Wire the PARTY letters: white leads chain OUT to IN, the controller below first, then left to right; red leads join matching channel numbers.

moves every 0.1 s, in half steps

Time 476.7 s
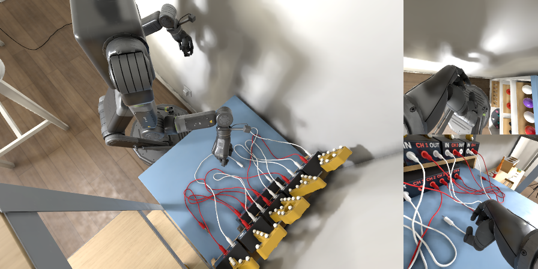C570 R538731303536592484458501409007t518531606i518563607m507544574r490540566l479539560e454699330 L490711433522577440468447421008t518469606i518437608m507456574r490459566l479461560e401696450

R533508491500516497500
R547512486502522496500
R554514484503526494500
R546518487502524496500
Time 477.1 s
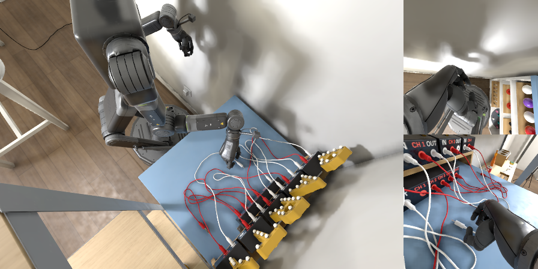C570 R546733300536591480446503416008t518530606i518564607m507544574r490540566l479539560e465699333 L490711433522577440468447421008t518469606i518437608m507456574r490459566l479461560e401696450

R534520490500520497500
R523520492499514499500
R516518496499510499500
R509516497
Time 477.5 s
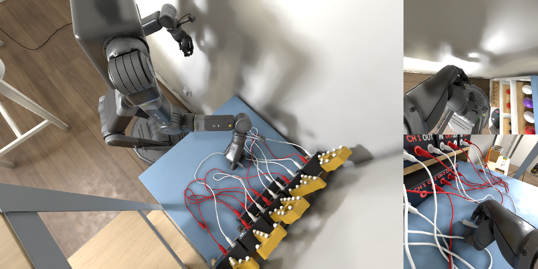C570 R552738298535590475436504423008t518530606i518564607m507544574r490540566l479539560e473698335 L490711433522577440468447421008t518469606i518437608m507456574r490459566l479461560e401696450

R504512499
R503508500
R501502501
Ri500500501
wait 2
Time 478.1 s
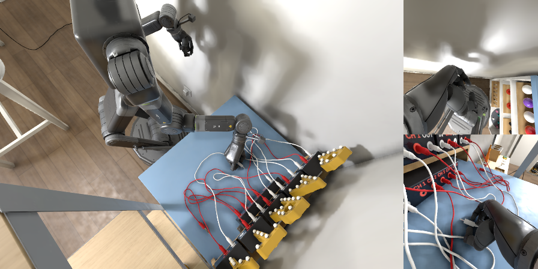C570 R552739298535590475436504423008t518530606i518564608m507544574r490540566l479539560e474697335 L490711433522577440468447421008t518469606i518437608m507456574r490459566l479461560e401696450

Rt500505500i500495500
R501502501
Ri500495500
Ri501496500
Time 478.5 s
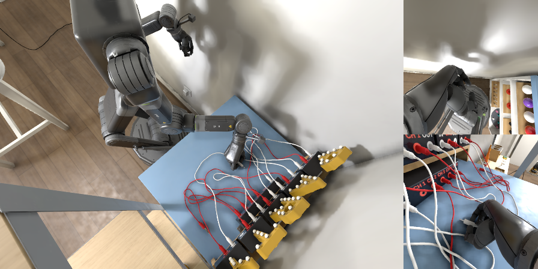C570 R552739298535590475436504423002t518534606i518559607m507544574r490540566l479539560e474697335 L490711433522577440468447421008t518469606i518437608m507456574r490459566l479461560e401696450

R501502501t499500500i500498500
Rt500502498i501496498m500500499r500500499l500500499
Rt501508496i501492496m500500497r500500497l500500497
Rt501512494i502488494l501500497
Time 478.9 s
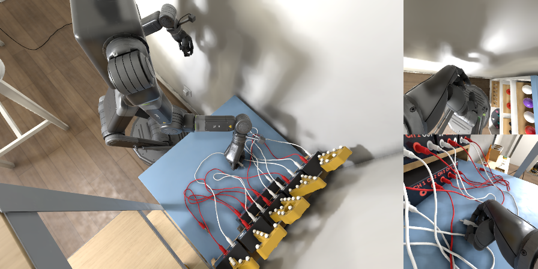C570 R552739298535590475436504423000t518535605i519557606m507544572r490540564l479539558e474697335 L490711433522577440468447421008t518469606i518437608m507456574r490459566l479461560e401696450

Rt501507497i501492497m500500497r500500497
Rt501509496i502491496m500500497r500500497l501501497
Rt501510495i502490495m500500497
Rt501512494i502489494m500500497r500500497
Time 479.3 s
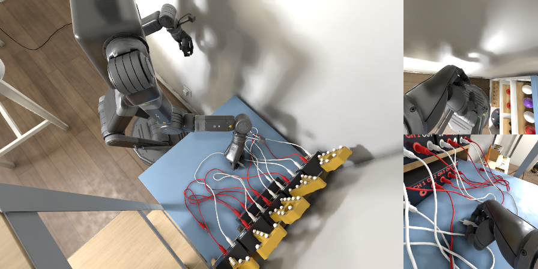C570 R552739298535590475436504423000t518535606i519556607m507544568r491540561l479540555e474697335 L490711433522577440468447421008t518469606i518437608m507456574r490459566l479461560e401696450

Rm500500497r500500497l500500498
Rm500500497l500500498
Rm500500497r499501498l500500498
hold
Rm500501498r500501499l500501499
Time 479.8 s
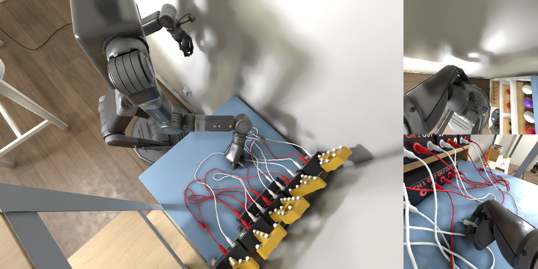C570 R552739298535590475436504423000t517536606i519556607m507544565r490540558l479540552e474697335 L490711433522577440468447421008t518469606i518437608m507456574r490459566l479461560e401696450

R500500500
R500492500r500501499l500501499
R501478499499502499500
R502454496499502496500t501508496i502492496m500500499r499501499l500501499e497502491
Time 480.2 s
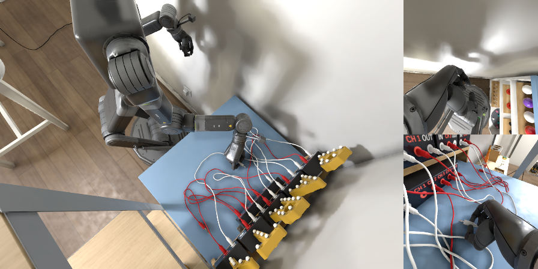C570 R552736298535590475436504424000t517536606i519556607m507545563r490542557l478541551e474698335 L490711433522577440468447421008t518469606i518437608m507456574r490459566l479461560e401696450

R499434493499500493500t501505498i501494498e493502487
R493418487500498492500r500501499e489502483
R489412480502498490500r500501499
R480420461502500490500
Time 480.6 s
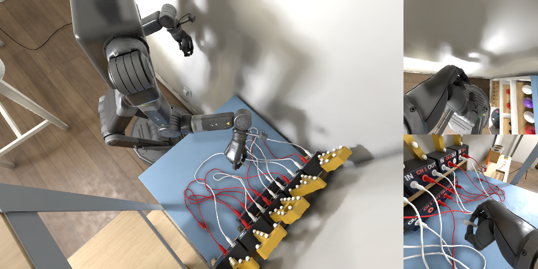C570 R551722295541588476437508423000t518535606i519556608m507545562r490542556l478542551e472698332 L490711433522577440468447421008t518469606i518437608m507456574r490459566l479461560e401696450

R466436444503502492500t500507497i501493496
R457450428503504494500t500506497i501494496r500501500
R453456418504506496500
R456468410507508499500i501494497e484496451
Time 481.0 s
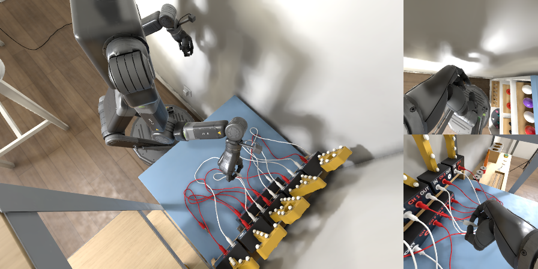C570 R543711282544587477435513425000t517535606i519556608m507545562r490543556l478542551e468698325 L490711433522577440468447421008t518469606i518437608m507456574r490459566l479461560e401696450

R462478404508508500500e490494446
R466488397507508502500e496490446
R469492394508508503500e503488448
R474496397508508503500e508486448
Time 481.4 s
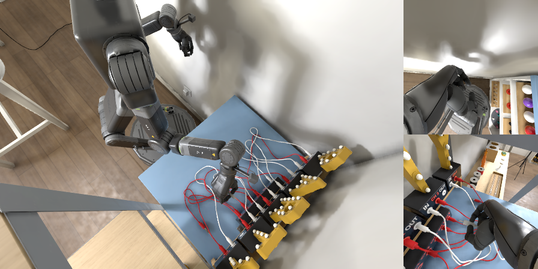C570 R535708261543588480431517429000t517535606i518556608m507545562r490543556l478542551e467696314 L490711433522577440468447421008t518469606i518437608m507456574r490459566l479461560e401696450

R480500400507508502500t501507497i502493496e513484449
R491508406506510500500t501508496i502492495e518482455
R505514418504510502500t501509495i502491494e524480461
R516520435503508500500t501511495i501490494
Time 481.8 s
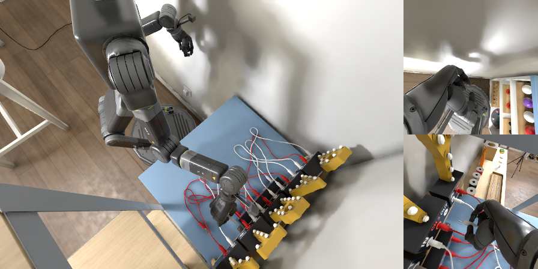C570 R533710241541590482427520435000t517535606i520556608m507545562r490543556l478542551e470693305 L490711433522577440468447421008t518469606i518437608m507456574r490459566l479461560e401696450

R520520451500506500500t501512494i501489493
R518516469i502488493
R513508485
R507502496t501510495i502490494
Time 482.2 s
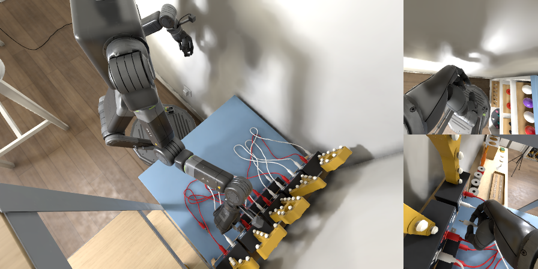C570 R536714233540590482425521437000t517535606i518556608m507545562r490543556l478542551e474690301 L490711433522577440468447421008t518469606i518437608m507456574r490459566l479461560e401696450

R503498500t501506497i502493496
Rt500505498i501494497
hold
hold
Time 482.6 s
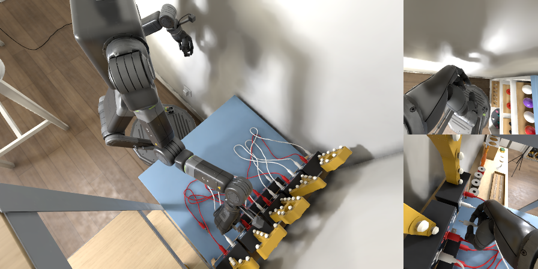C570 R536714233540590481425520437000t517535606i518556608m507545562r490543556l478542551e475690301 L490711433522577440468447421008t518469606i518437608m507456574r490459566l479461560e401696450

hold
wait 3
R506494500501504501500
R509492497501506501500
R511492495501506501500
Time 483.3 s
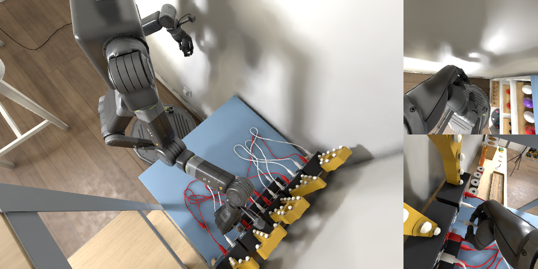C570 R537713233539590481424520438000t517535606i518556608m507545562r490543556l478542551e476690301 L490711433522577440468447421008t518469606i518437608m507456574r490459566l479461560e401696450

R510494493
R509496495500502500500
R509496495
hold
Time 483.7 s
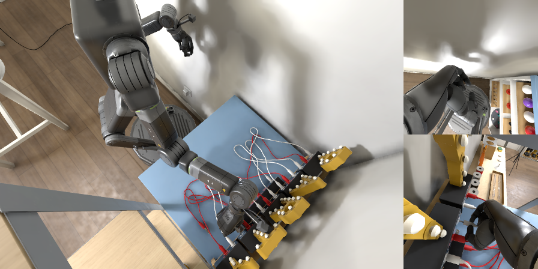C570 R539713231539590481423521440000t517535606i518556608m507545562r490543556l478542551e479688300 L490711433522577440468447421008t518469606i518437608m507456574r490459566l479461560e401696450

hold
hold
R504500499t502509495i502491494m500500501r500499501l500500501
R506500494t502514492i503486491
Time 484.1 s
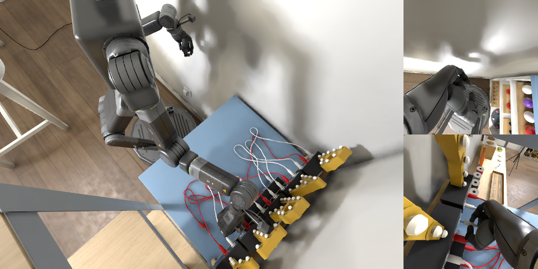C570 R539713231539590481423521440000t517535606i518556608m507545563r490543556l478542551e479688299 L490711433522577440468447421008t518469606i518437608m507456574r490459566l479461560e401696450

R510496490t502515492
R514494489t503518489i504483488r500501499
R514498492t504521487i505481486
R516498493t505523484i505478483
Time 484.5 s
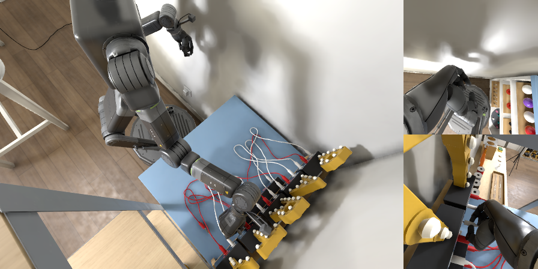C570 R540713229539590481422520440000t515536606i519556608m507545563r490543556l478542551e481687298 L490711433522577440468447421008t518469606i518437608m507456574r490459566l479461560e401696450

R514500492t506525482i506476480m500500499l501500499
R513502490500500500500t507527480i507474478
R510500490t507528479i507473476
R509498492
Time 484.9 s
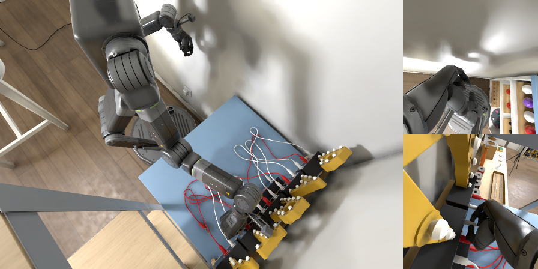C570 R541713228539590481422521440000t515537605i518557608m507545562r490543556l478542551e482686298 L490711433522577440468447421008t518469606i518437608m507456574r490459566l479461560e402696450

hold
hold
R503498497
R497500503
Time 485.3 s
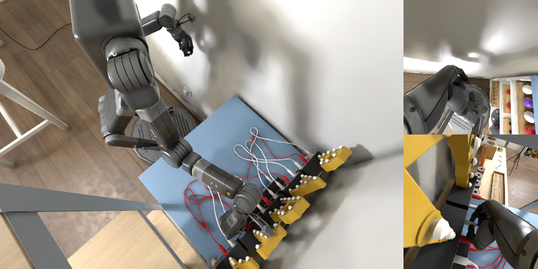C570 R541713228539590481422521440000t515537605i518557608m507545562r490543556l479542551e482686298 L490711433522577440468447421008t518469606i518437608m507456574r490459566l479461560e402696450

R496500504
hold
hold
hold
Rt503515491i504484490
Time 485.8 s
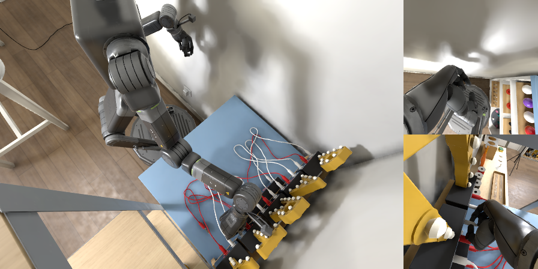C570 R541713229539590481423521440000t516537606i519557608m507545562r490543556l479542551e481687298 L490711433522577440468447421008t518469606i518437608m507456574r490459566l479461560e401696450

Rt499500500i500499500
Rt500499500i500501500
Rt500499499i500502500
R501500504t500499499i500503500
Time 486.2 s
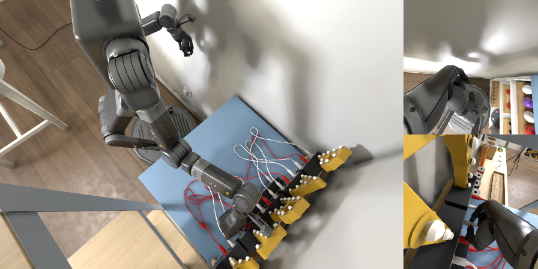C570 R541713229539590481423521440001t516535606i518557608m507545562r490543556l479542551e481687298 L490711433522577440468447421008t518469606i518437608m507456574r490459566l479461560e401696450

Rt500498499i500503500
Rt500491500i499510500m500499504r500498504l500499503
Rt500489501i498512499m500499506r500499503
R501500501t500490502i498512500m499500507r500498507l501498506
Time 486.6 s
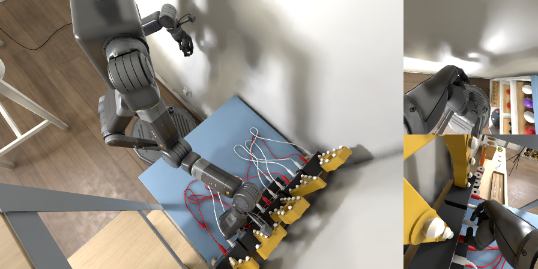C570 R541713229539590481422520440010t517528605i518563607m507544566r490542558l478541553e481687299 L490711433522577440468447421008t518469606i518437608m507456574r490459566l479461560e401696450

Rt500493501i498510500m499500506r500500504l500499503
Rt500496501m500500505r499500504
Ri499507501m500499504r500500502l500500502
R499498499t500499501i499506502m500500502r500500502
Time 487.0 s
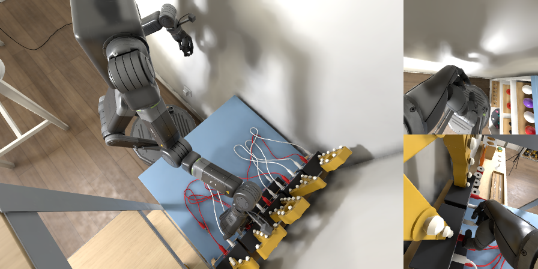C570 R541712229538590481422520441018t518523606i517568606m506544573r490541563l478540556e481687299 L490711433522577440468447421008t518469606i518437608m507456574r490459566l479461560e401696450

R494492500t500500501m500500501
R486480505t499501501i499505503m500500501r500499501l500500502
R474468513497496500500t499504500i499504502r500499501e473508498
R461468529493492501500i500501501e452518504
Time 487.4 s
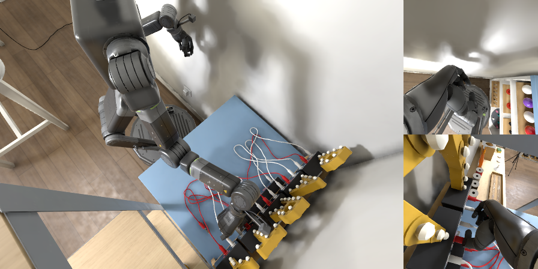C570 R538709230538590481423520440019t517524607i516573609m506543574r490541565l478540559e479688299 L490711433522577440468447421008t518469606i518437608m507456574r490459566l479461560e401696450

R445476544491486503500t500503499i500496499r500500501l501499501
R430486542490486504500i501495499r500500501
R414496529490490507500i501495499
R402504513490494507500
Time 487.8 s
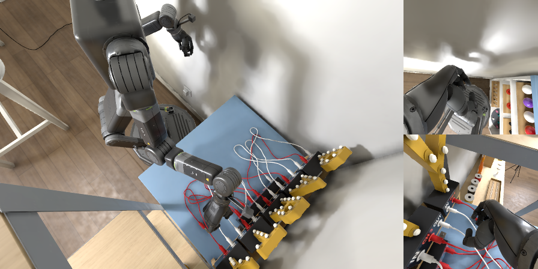C570 R524706237538590478427514433014t517527606i517568608m506543574r490540566l479539560e463693303 L490711433522577440468447421008t518469606i518437608m507456574r490459566l479461560e401696450

R394510501493498507500e402510521
R395520494494500508500e405504522
R407530492494500508500e414500526
R422548491493500507500e426498532
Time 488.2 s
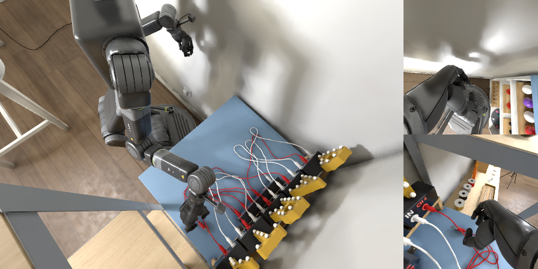C570 R503710236534591474428507431013t517527606i517567608m506543574r490540566l479539560e444695308 L490711433522577440468447421008t518469606i518437608m507456574r490459566l479461560e402696450

R441566487493502507500e441498531
R464576485494500506500e464498523
R490574487496498504500e487500515
R510564490e506502506
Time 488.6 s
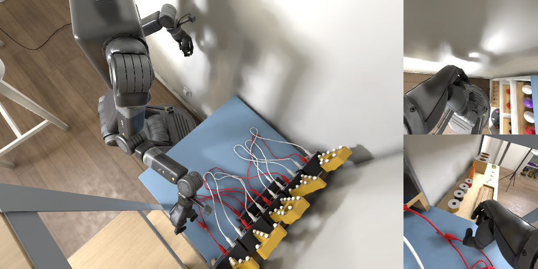C570 R494723233530591471428502431013t517527606i517567608m506543574r490540566l479539560e436694313 L490711433522577440468447421008t518469606i518437608m507456574r490459566l479461560e402696450

R527552494499498501500
R535536497
R538518500
R538506502
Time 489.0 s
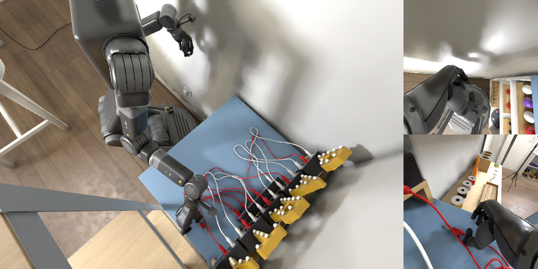C570 R500734232530591470429501430013t517527606i517567608m506543574r490540566l479539560e441695312 L490711433522577440468447421008t518469606i518437608m507456574r490459566l479461560e402696450

R537500504
R532500505
R525498504
R517498503
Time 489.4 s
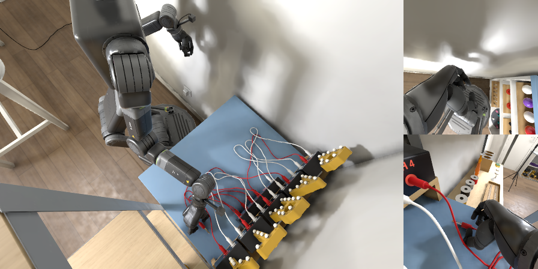C570 R506734232530591470429501430013t517527606i517567608m506543574r490540566l479539560e447696312 L490711433522577440468447421008t518469606i518437608m507456574r490459566l479461560e402696450

hold
hold
hold
R501504501
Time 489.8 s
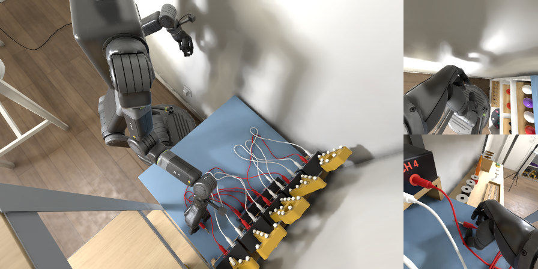C570 R507734232530591470429501430013t517527606i517567608m506543574r490540566l479539560e447696311 L490711433522577440468447421008t518469606i518437608m507456574r490459566l479461560e401696450

R501510501
R501514501500498500500
R499516501
R499516501500498500500
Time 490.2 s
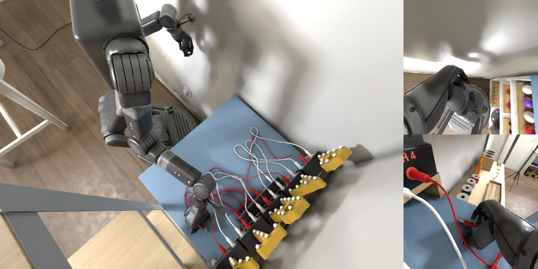C570 R507737232530591471429501429013t517527606i517567608m506543574r490540566l479539560e447696312 L490711433522577440468447421008t518469606i518437608m507456574r490459566l479461560e402696450

R500514500e493498496
R501506501
hold
hold
R503500503t500502500i500495500
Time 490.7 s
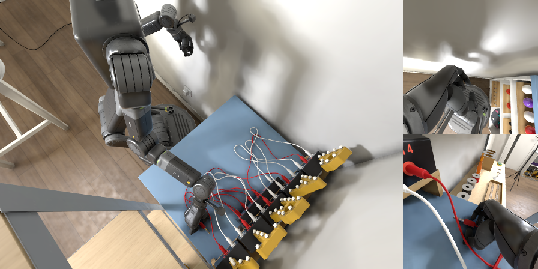C570 R507739232531591471430501429013t517527606i517567608m506543574r490540566l479539560e447696311 L490711433522577440468447421008t518469606i518437608m507456574r490459566l479461560e402696450

R504500504
Rt500503500i500495500
R503500503t500503500i500495500
Rt500503500i500495500
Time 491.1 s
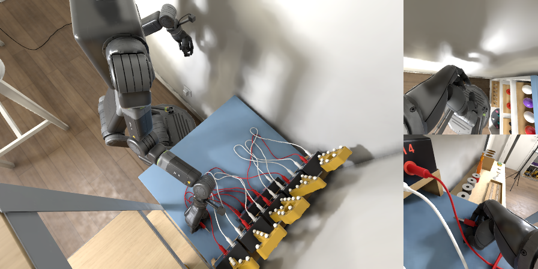C570 R507739232531591471430501429008t517530606i518562608m506543574r490540566l479539560e447696311 L490711433522577440468447421008t518469606i518437608m507456574r490459566l479461560e402696450

Rt500503500i500495500
Rt500503500i500495500
Rt501500500i500499500
Rt501505498i501495497m500500498r500500499l500500498
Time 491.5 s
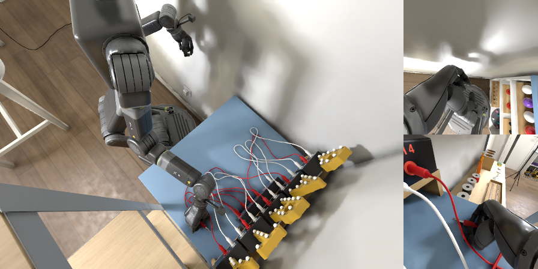C570 R507739232530591471430501429003t517532606i518558608m506543574r490540566l479539560e447696311 L490711433522577440468447421008t518469606i518437608m507456574r490459566l479461560e402696450

Rt501510496i502490495m500500497r500500497l500500497
Rt501513494i502488493m500500497l501500497
R500494503t500507497i501492497m500500497r500500497l501501497
R496486504t500505498i501495498m500500497r500500497
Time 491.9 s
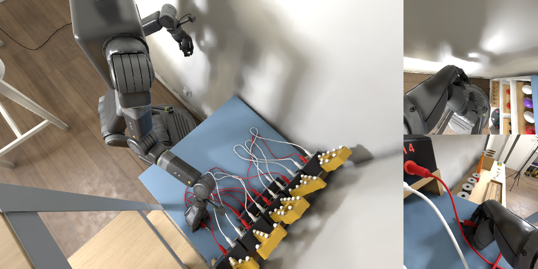C570 R507739232531591471430501429001t518534606i519557607m506543571r490540563l479539557e447696312 L490711433522577440468447421008t518469606i518437608m507456574r490459566l479461560e402696450

R484474509i501494498m500500497l500500498
R468460519497498500500m500500497r500500497l500500498
R458448531499496499500m500500497l500500498
R455442543499494499500t501506497m500500497r500500497l500501498
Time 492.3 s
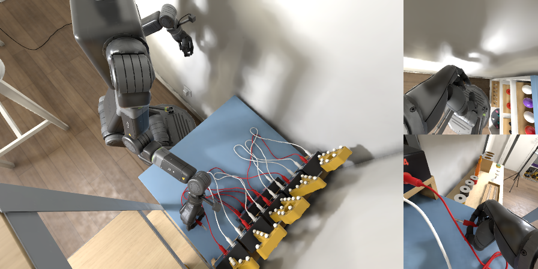C570 R502732236531590471431501428002t517534606i518557608m506544567r491540560l479540554e440696315 L490711433522577440468447421008t518469606i518437608m507456574r490459566l479461560e401696450

R473436553499492499500t501507497i502492496m500500497l500501498e450494526
R504432562499488499500t501509496i502491495r499501498e470496518
R536434570499486499500t501510495i502490494m500501498l500501499e495502513
R556446574500486500500t501511494i501489493l500501499
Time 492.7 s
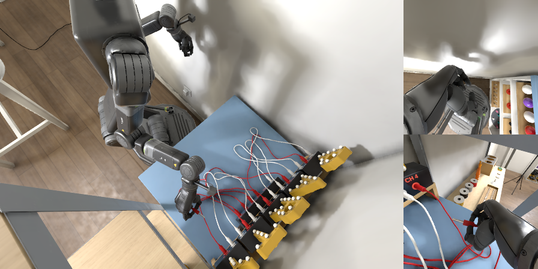C570 R501719248535590472436501423001t517534607i519557608m506544564r490541557l479541552e434695319 L490711433522577440468447421008t518469606i518437608m507456574r490459566l479461560e402696450

R572464573499486499500t502512493i502488493m500501499r500501499
R583484573499486499500t502513493i503487493e545512515
R590496575499488499500t501511494i502489494r500501499e552512517
R593498575497490497500t501507497i502493497r500501499e556512518
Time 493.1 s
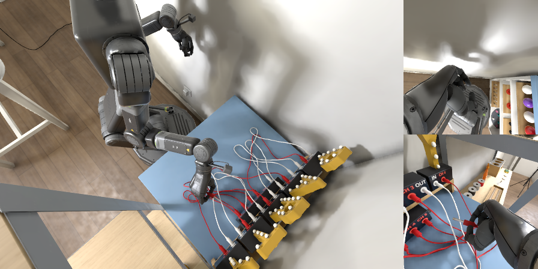C570 R517715263538589475444500417002t517534606i518556608m506545563r490542557l478542551e443698322 L490711433522577440468447421008t518469606i518437608m507456574r490459566l479461560e402696450

R591502576497492497500t500506497i501494497e559510524
R587506580499494499500r500501499e561508530
R584508583t501506497e564506536
R583512584501498499500e565502540
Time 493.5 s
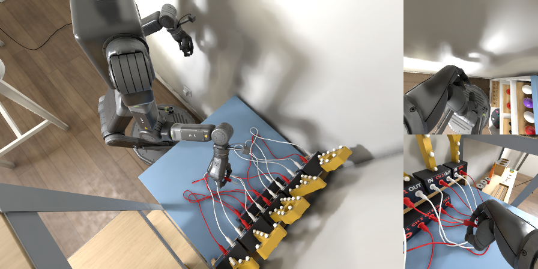C570 R535716279540588475447500415002t517534607i518557608m506545563r490543556l478542551e456699328 L490711433522577440468447421008t518469606i518437608m507456574r490459566l479461560e402696450

R578516580500500500500e564498541
R570524571499504501500e561494538
R556536557498508504500
R539552538500514506500
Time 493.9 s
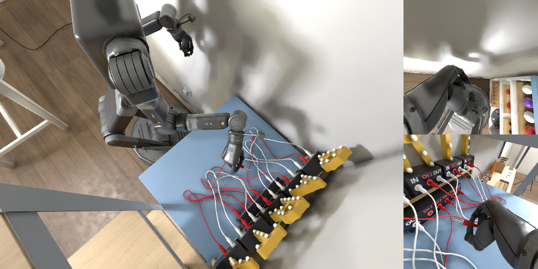C570 R549721293538589473445499417002t517534607i518557608m506545563r490543556l478542551e469698336 L490711433522577440468447421008t518469606i518437608m507456574r490459566l479461560e401696450

R523556525498518507500
R514546515498516507500
R507526507498510504500
R503512503
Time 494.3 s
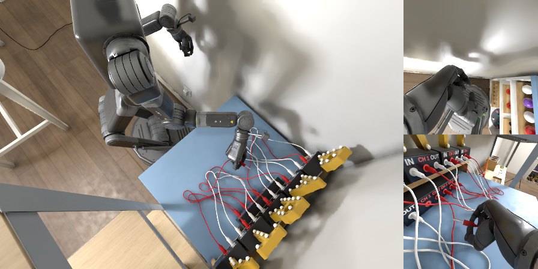C570 R552730296532590469437495422002t517534607i518557608m506545563r490543556l478542551e476697340 L490711433522577440468447421008t518469606i518437608m507456574r490459566l479461560e401696450

hold
hold
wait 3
R501500499
hold
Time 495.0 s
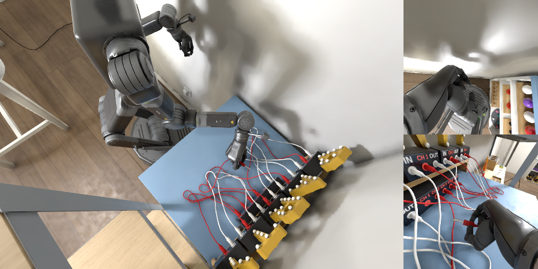C570 R552731296531590469436495423002t517534607i518557608m506545563r490543556l478542551e476697340 L490711433522577440468447421008t518469606i518437608m507456574r490459566l479461560e401696450

hold
hold
R506500494497502503500
R513504488493504507500
R525508477490506512500
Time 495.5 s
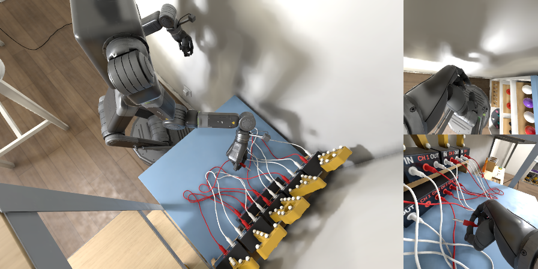C570 R553731295529590466435492424002t517534607i518557608m506545563r490543556l478542551e478696339 L490711433522577440468447421008t518469606i518437608m507456574r490459566l479461560e401696450

R533512468487510515500
R541512456487516515500
R544510450487520515500
R544506450490518510500t500506497i502492496
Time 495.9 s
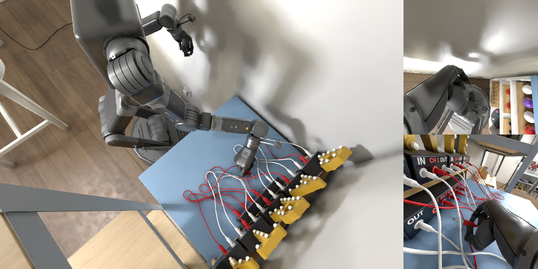C570 R560734286515588456430478432002t517534607i518557608m506545563r490543556l478542551e494690335 L490711433522577440468447421008t518469606i518437608m507456574r490459566l479461560e401696450

R538502459494514506500t500508496i502491495
R525502471t501509496i502490495
R515500483t502511495i502489494
R504500493500500500500t502507497i501492497
